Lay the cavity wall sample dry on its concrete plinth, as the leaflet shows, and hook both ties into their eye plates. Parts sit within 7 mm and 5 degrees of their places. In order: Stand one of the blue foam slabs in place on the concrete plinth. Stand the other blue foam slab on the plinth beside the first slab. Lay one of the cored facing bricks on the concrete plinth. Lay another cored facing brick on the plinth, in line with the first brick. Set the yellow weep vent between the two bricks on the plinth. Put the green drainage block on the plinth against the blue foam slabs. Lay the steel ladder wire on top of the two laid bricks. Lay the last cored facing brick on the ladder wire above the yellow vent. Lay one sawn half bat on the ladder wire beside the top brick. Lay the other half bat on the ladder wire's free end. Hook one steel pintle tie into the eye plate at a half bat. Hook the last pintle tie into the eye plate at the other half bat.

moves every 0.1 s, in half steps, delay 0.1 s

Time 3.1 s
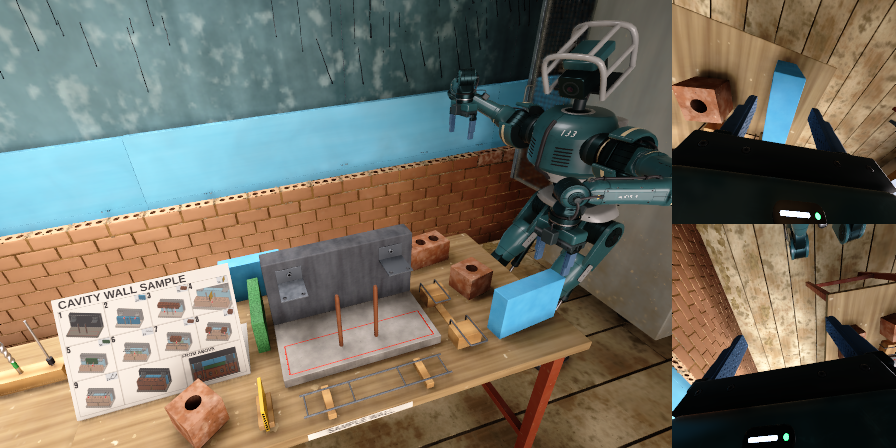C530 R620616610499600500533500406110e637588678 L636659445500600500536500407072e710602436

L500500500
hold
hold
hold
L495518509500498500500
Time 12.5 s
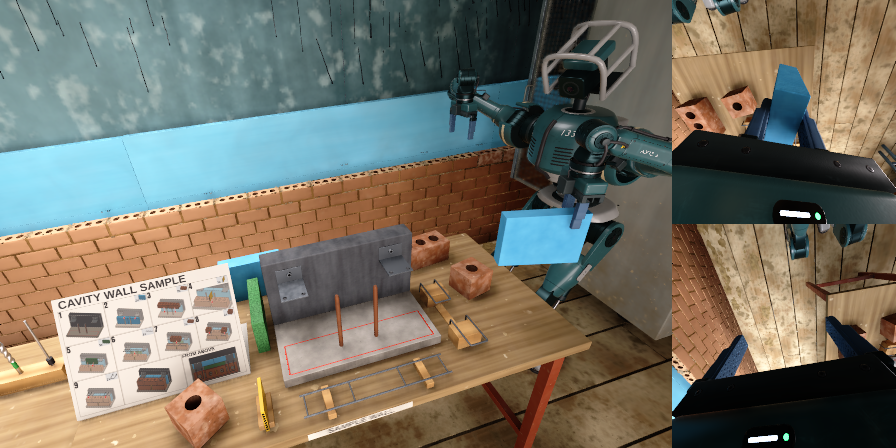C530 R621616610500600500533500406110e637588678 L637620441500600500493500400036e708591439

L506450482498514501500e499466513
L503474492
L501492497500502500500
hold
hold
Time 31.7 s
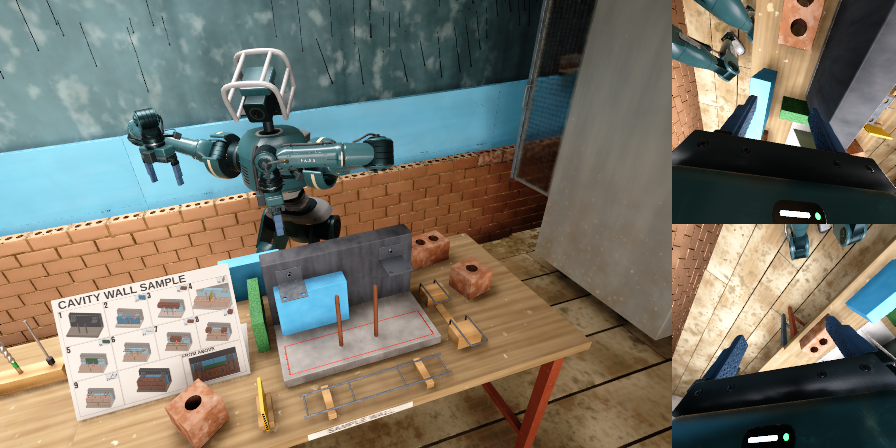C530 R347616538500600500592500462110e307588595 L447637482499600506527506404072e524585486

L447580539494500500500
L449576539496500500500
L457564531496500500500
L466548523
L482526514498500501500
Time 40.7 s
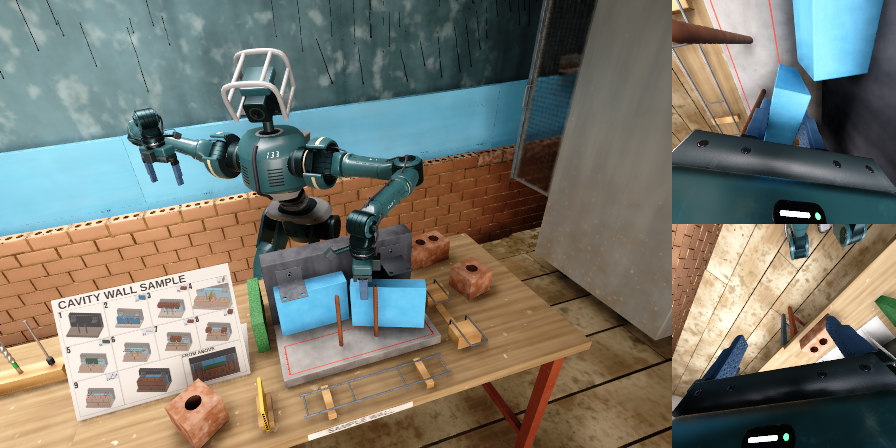C530 R347616538500600500592500462110e307588595 L508667439500600500511500599036e548607502

L494500518500464500500
L495498519500464500500
L496498517500470500500
L496500512500476500500
L499500507500486500500
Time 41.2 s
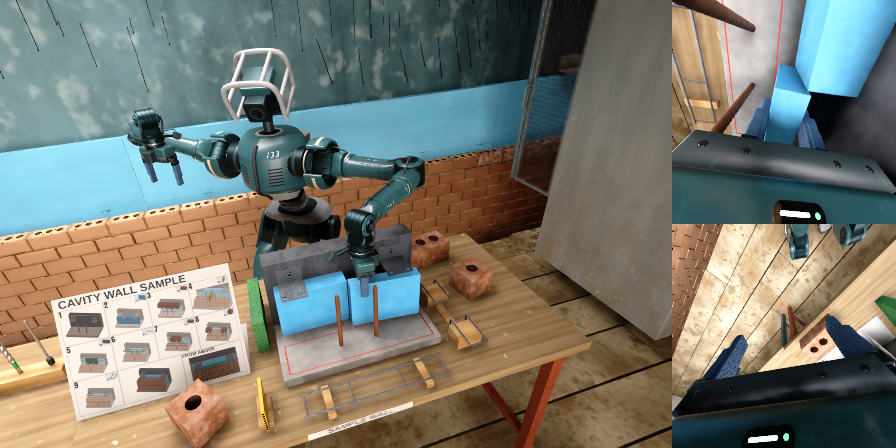C530 R347616538500600500592500462110e307588595 L507668443500600500480500598036e550608504

hold
hold
hold
L500500500500500500526
hold
hold
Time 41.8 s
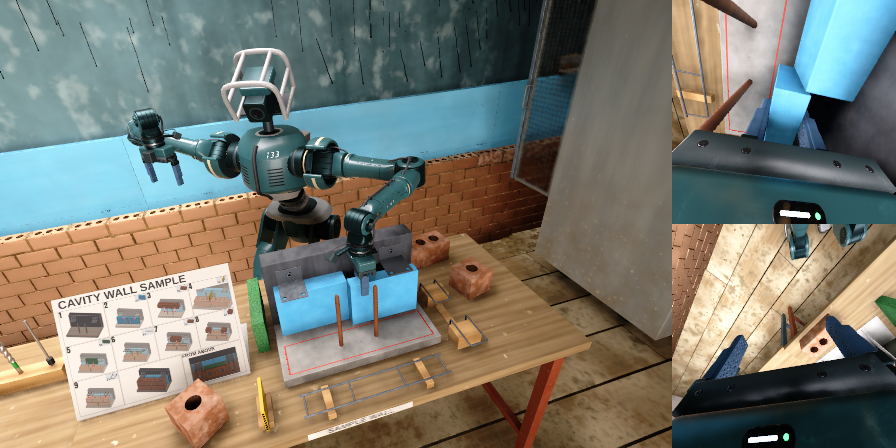C530 R347616538500600500592500462110e307588595 L507668444500600500474500597036e551609505

hold
hold
hold
L500486500
L500460500
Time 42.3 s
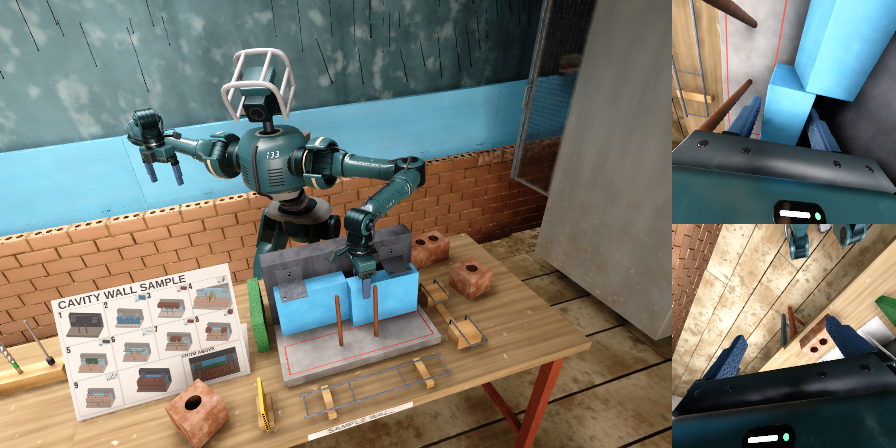C530 R347616538500600500592500462110e307588595 L507668444500600500474500597062e551609505

L500432500
L501412497
L505404491503500501540
L514408481507500501540e480464478
L527434465514500503540
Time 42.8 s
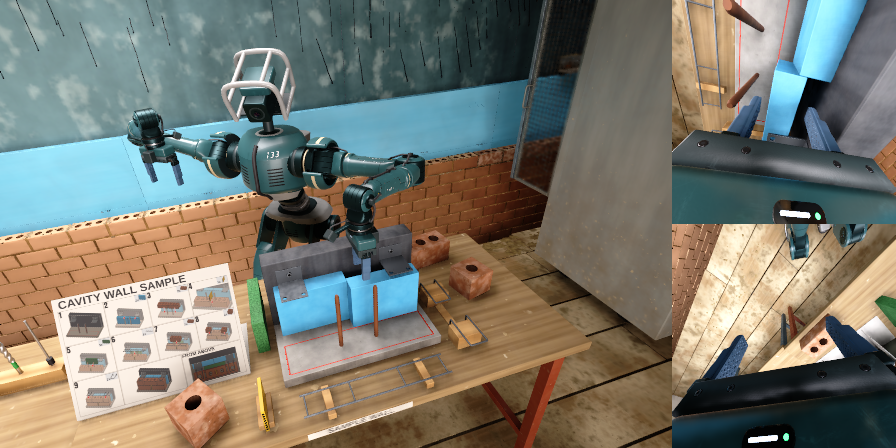C530 R347616538500600500592500462110e307588595 L507649443499600500474499597066e550606504

L545474447521500504535
L553504439524500505500
L548512443522500506500
L541510453519500505500
L535522459516500502500
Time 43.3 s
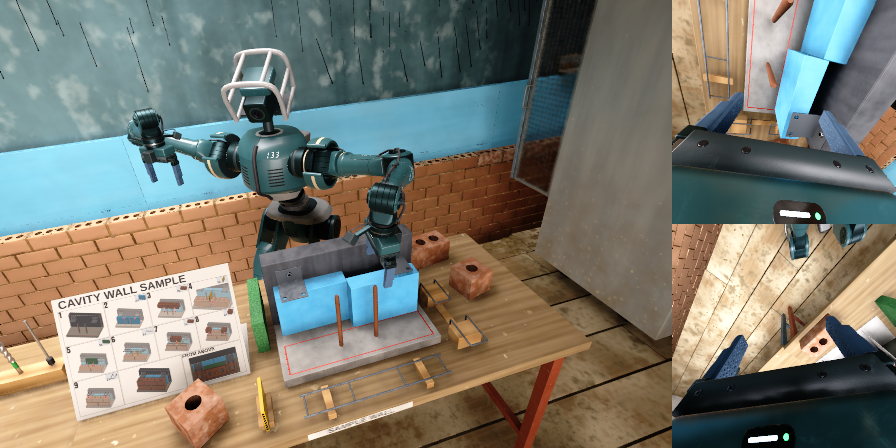C530 R347616538500600500592500462110e307588595 L519641429494598519475480595110e538597492

L525556470510500502500
L517588484507500501500
L508602494
L502604499e504532500
L500604504
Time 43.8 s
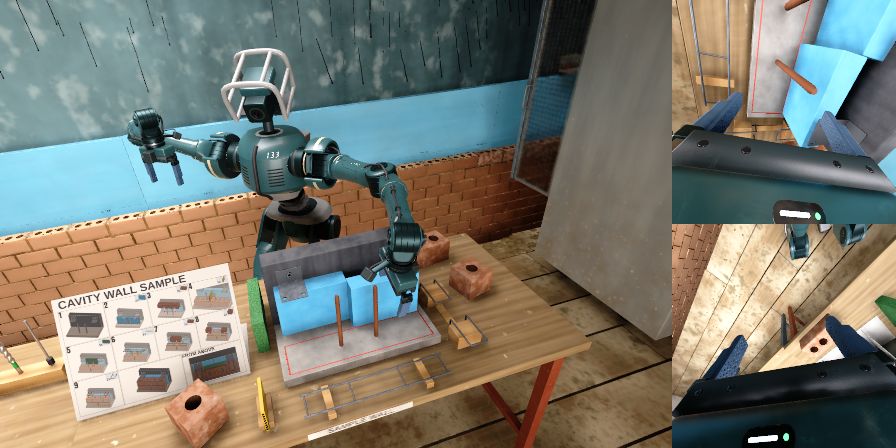C530 R347616538500600500592500462110e307588595 L525658423492595529475470592110e527604482

L500598506
L498578512
L496554521
L490526534
L488506540
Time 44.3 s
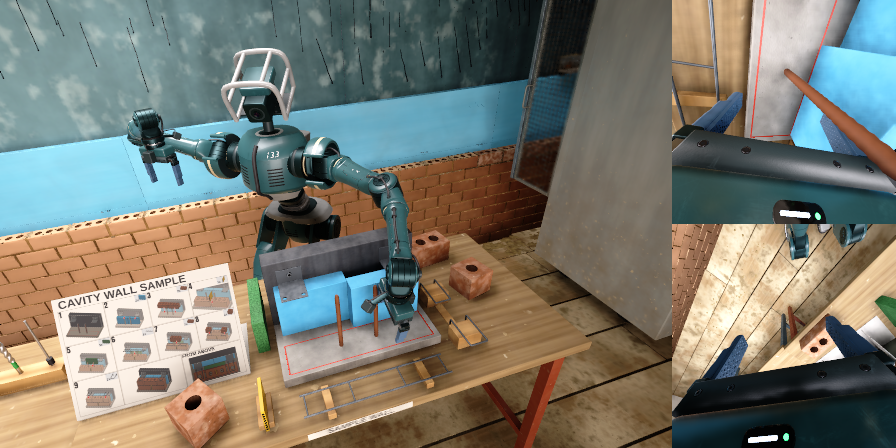C530 R347616538500600500592500462110e307588595 L524681426492595529475470592110e530612483

L488498540
L490500534
L494500518
L500500504500500500500
hold
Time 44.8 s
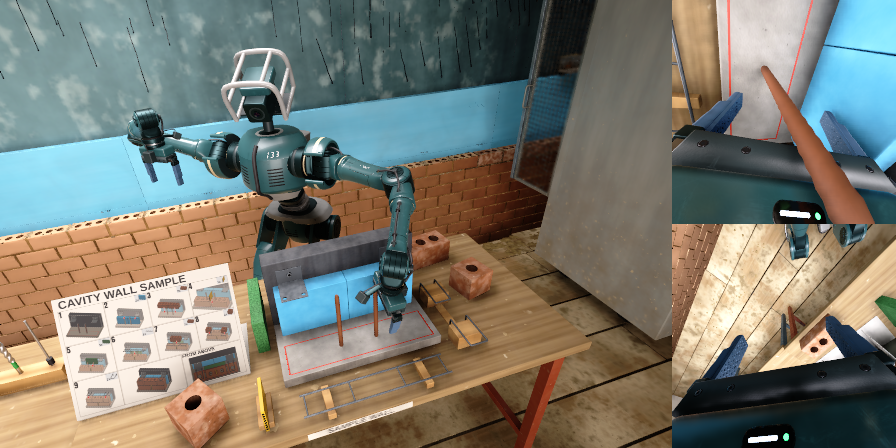C530 R347616538500600500592500462110e307588595 L521682435492596528475471592109e539611491

hold
hold
L506498478
L510490457
L508462462
L506430478e485476491
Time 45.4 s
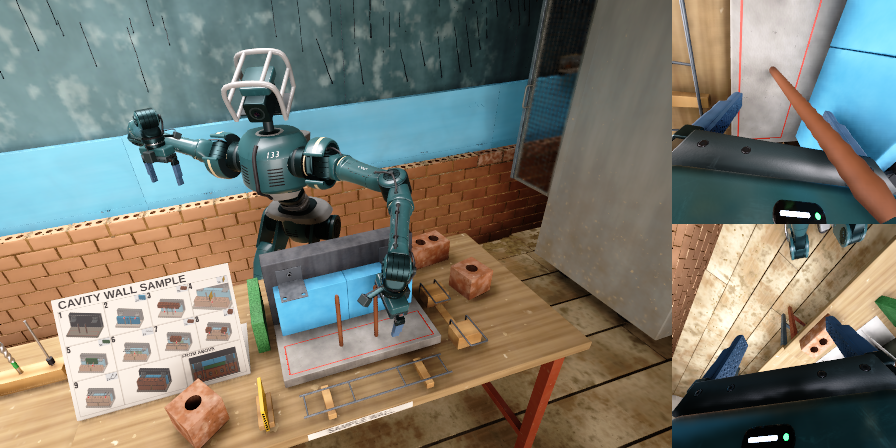C530 R347616538500600500592500462110e307588595 L523681430492596528475470592110e535611487

L502408490e495464498
L500400496500500500460e497460503
L494398502499502498460
L485402511497504499460
L464418528493508499460
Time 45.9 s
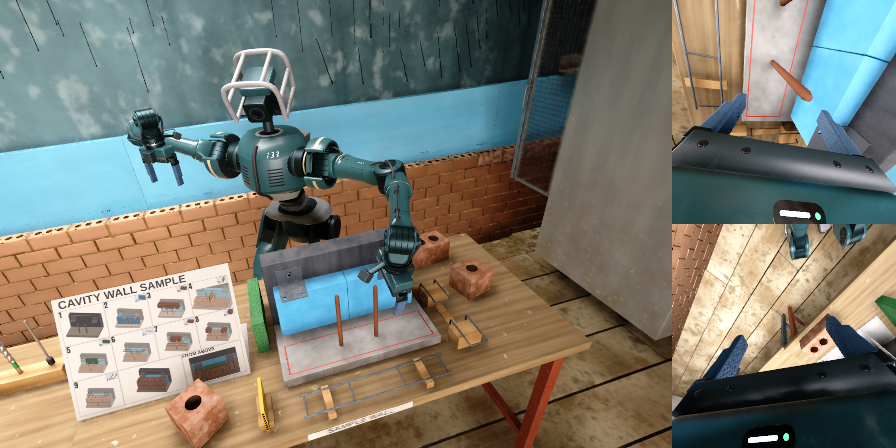C530 R347616538500600500592500462110e307588595 L523657427493596528475471593095e533602487

L447436544490512498460
L436446550488514498460
L431450552488516498460
L428456556488516498460
L425464559487516499460
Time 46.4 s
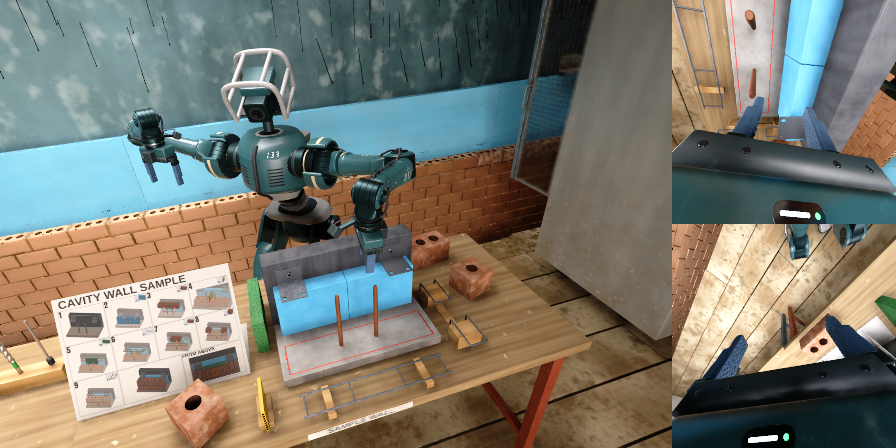C530 R347616538500600500592500462110e307588595 L509638439497598519486481597050e541598495

L421474561487516501466e510492513
L419482562487516501500e503486507
L419490562489514500500
L421494559489514500500
L432498550490512502500
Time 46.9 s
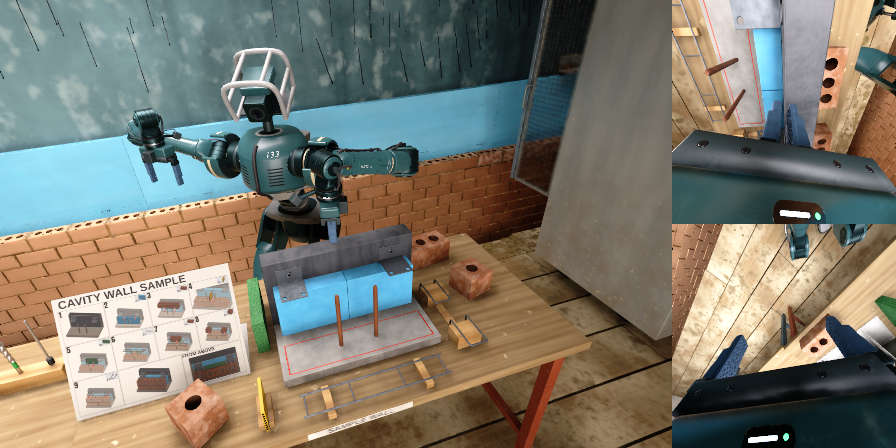C530 R347616538500600500592500462110e307588595 L487631456500600506500494600005e544596498

L451500538494510502500
L474502521498506501500
L490502506
hold
hold
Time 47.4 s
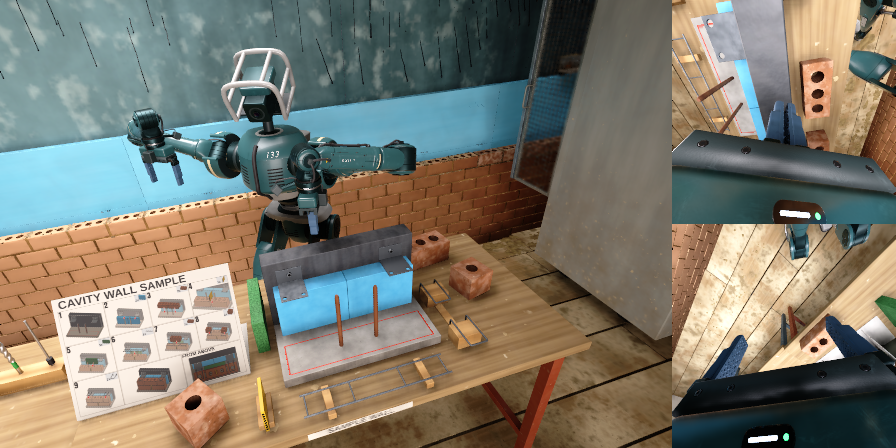C530 R347616538500600500592500462110e307588595 L477631464501600500508500600004e542594497

hold
B500504506
B501510516
B503517527
L504502498 B504523537
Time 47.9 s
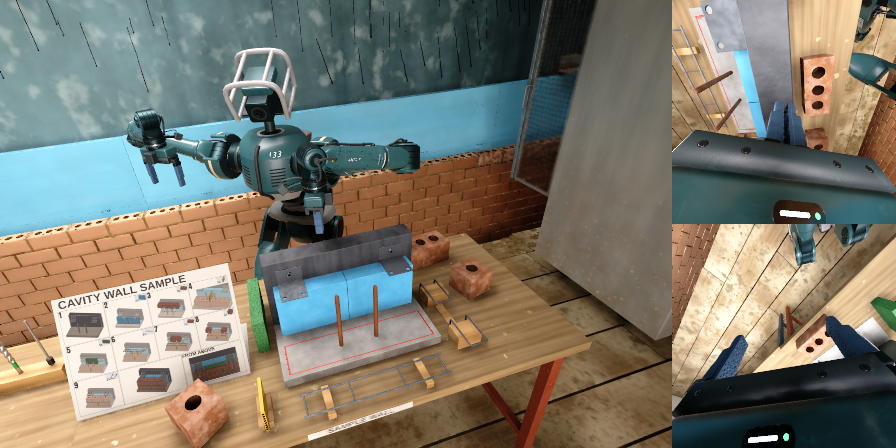C530 R350616534500600500594500465110e308588592 L483631464500600500505500600004e545594498

B504528544
B504531549
B504532553
B505533554
B505532552
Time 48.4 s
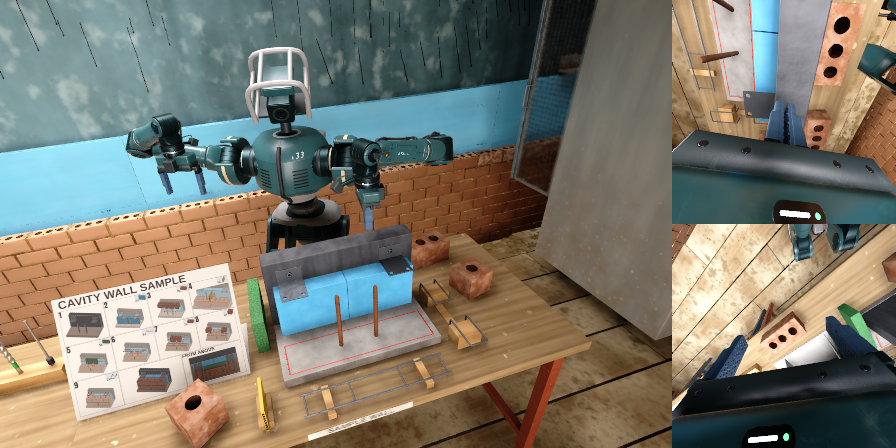C530 R375616510500600500598500483110e322588562 L518631466500600500486500599004e572594510

B504529547
B503525540
B503520532
B502513523
B501506511
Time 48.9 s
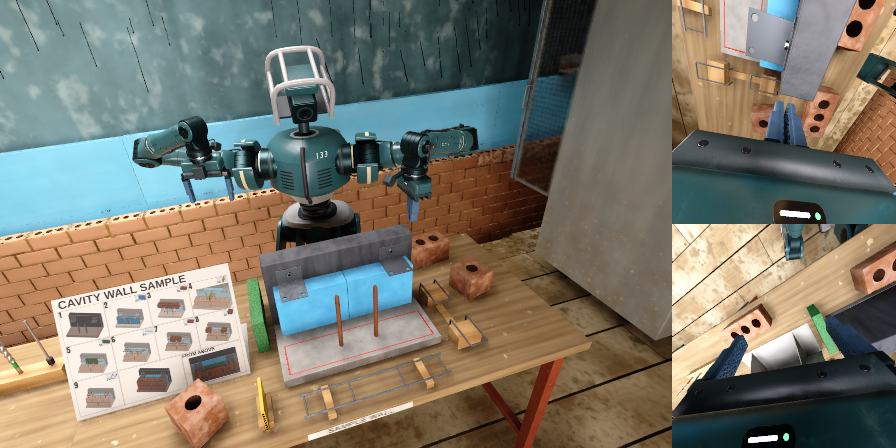C530 R400616495500600500600500498110e340588535 L548631474500600500471500596004e595594527

hold
hold
hold
hold
L498500501500502500500
L481500506500516500500
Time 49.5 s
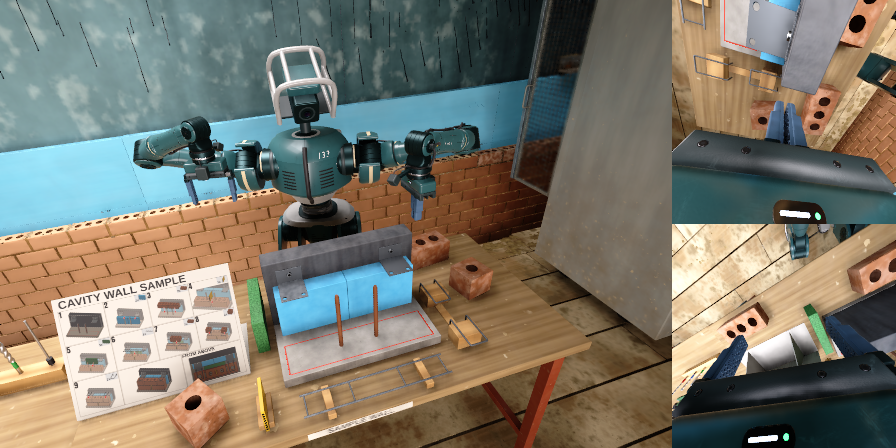C530 R401616494500600500600500499110e342588532 L549631474500600500470500595004e597594529

L462500512500534500500
L442500517500550500500
L429500521500562500500
L423500523500568500500
L423500523500568500500e472472464
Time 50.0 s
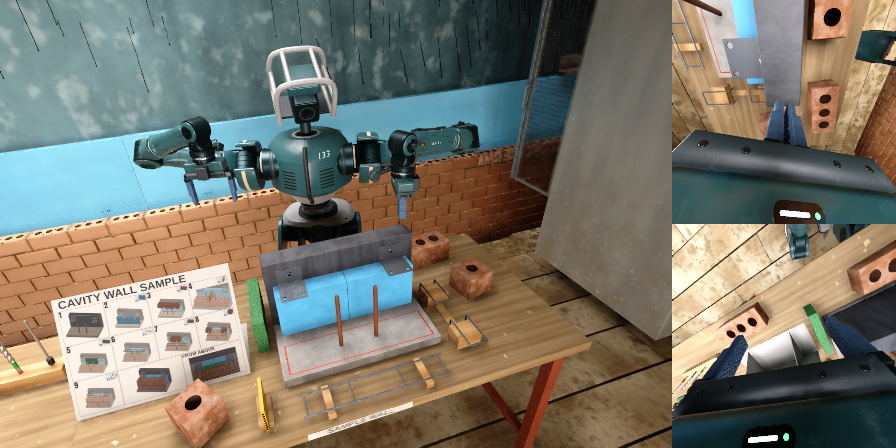C530 R401616494500600500600500499110e343588532 L537631478501600500506500600004e595591524

L423500523501566502500
L423500523501568502500
L423500523500568500500
L425500522500566500500
L427504522501568502500
